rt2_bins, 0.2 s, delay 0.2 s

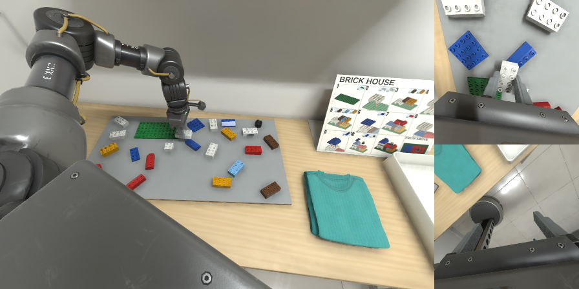R 312 -414 335, 0 0 -100, 0 -100 0, 110. L 487 435 64, 0 0 -100, -92 -40 0, 30. Base. Head 32 51. Camera 115 40 634, 53 33 -78, 53 -85 0

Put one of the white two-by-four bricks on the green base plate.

0 128 128 128 128 128 128 0 121 165 128 129 129 134 255 128 128 128 128 128
